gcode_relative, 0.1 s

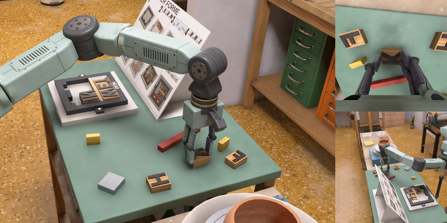R 745 -223 39, 0 0 -100, -100 1 0, 49. Base. Camera 253 -916 713, 41 73 -55, 88 -47 4

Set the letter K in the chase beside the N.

G91 G1 X-0.8 Y1.6 Z12.5 A0.0 B0.0 C0.5 S39.0
